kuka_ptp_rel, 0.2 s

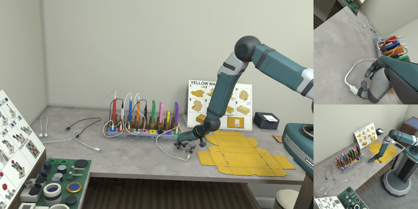R joints 46 62 110 -31 -21, 426 -378 25, -10 -21 -97, 87 -49 1, 6, tips 17 31 106, 18 60 108, 6 44 74. Torso joints 767. Base. Camera 695 742 707, -9 -93 -37, -99 6 10

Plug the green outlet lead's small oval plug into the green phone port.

PTP_REL {A1 0.12, A2 -0.35, A3 -2.64, A4 9.91, A5 -2.39}
GRIP(2.3)
SET_thumb({thumb_x -0.1, thumb_y 1.5, thumb_z -0.1})
SET_index({index_x 0.2, index_y -1.1, index_z 0.2})
